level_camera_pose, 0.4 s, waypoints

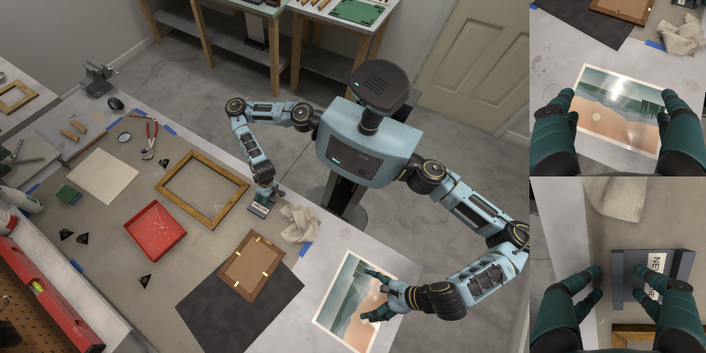R -47 1027 496, 0 100 0, -55 0 -83, 43, tips 18 -30 131, 19 30 131, -19 30 131, -19 -30 131. L 278 896 88, -54 83 14, 26 1 96, 112, tips 19 66 131, 19 -66 131, -19 -66 131, -19 66 131. Base. Camera 1047, -5 86 50, 100 6 0
R488757374500600500445500417043t500500500i500500500m500500500r500500500 L569724272446583514526501596112t500500500i500500500m500500500r500500500 B500500500

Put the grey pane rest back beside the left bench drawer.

R488752374500600500445500417044t500499500m500501500 Li500499501
